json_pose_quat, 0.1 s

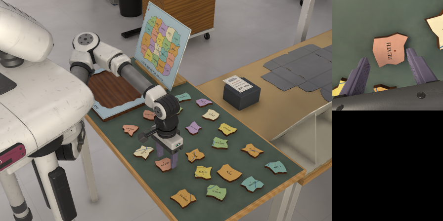R 520 -162 35, 0 0 -100, 17 99 0, 60. Base. Camera -172 -760 973, 59 51 -62, 65 -76 -1
{"arm": {"position": [0.520, -0.162, 0.035], "rotation": [0.000, 0.085, 0.996, -0.002], "gripper": 0.060}, "base": [0.000, 0.000, 0.000]}

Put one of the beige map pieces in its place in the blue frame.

{"arm": {"position": [0.523, -0.162, 0.033]}}
